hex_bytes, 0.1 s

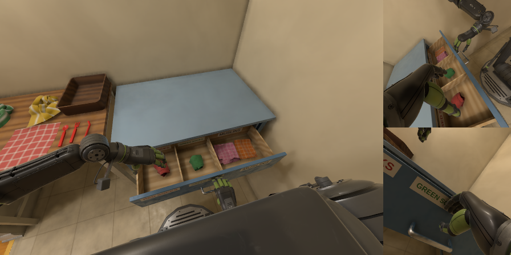R 117 692 174, -19 71 68, -16 -71 69, 35, tips 15 21 124, 21 72 125, 4 70 125, -12 73 122, -28 75 109. L -169 526 199, 0 100 -1, -96 -1 -28, 96, tips 15 11 123, 21 -104 125, 4 -104 125, -13 -105 122, -28 -103 103. Base. Head -15 52. Camera 1431, 0 79 61, 100 0 0

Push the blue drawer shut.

8098508518008008009B1800800800800800800800800800800800800800800800800800800800800800000800800800800800800800800800800800800800800800800800800800800
